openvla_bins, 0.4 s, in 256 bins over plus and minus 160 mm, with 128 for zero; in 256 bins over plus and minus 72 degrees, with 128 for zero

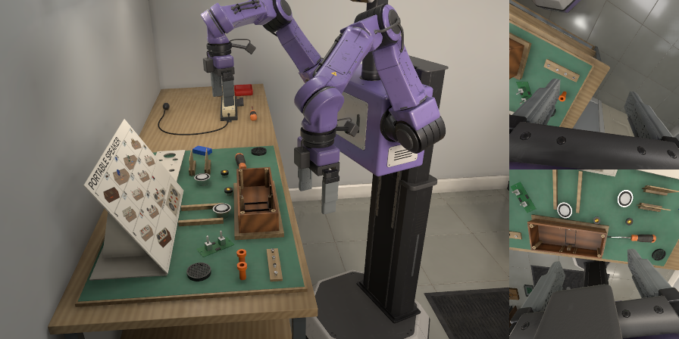R -91 -210 1283, 4 89 45, -37 -41 83, 94. L 131 55 943, 4 89 45, 35 41 -84, 94. Base. Camera 732, -4 -89 -45

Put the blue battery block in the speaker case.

107 131 200 129 147 138 152 65 139 179 130 170 149 195 128 128 128
